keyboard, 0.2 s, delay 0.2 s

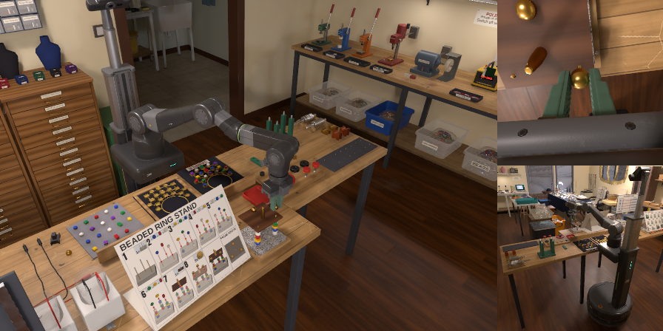R 112 897 1056, 0 100 0, 79 0 61, 19. Base. Camera 1065, 1 56 83, 100 -1 0

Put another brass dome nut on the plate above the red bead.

> d2 f14 s3 x6
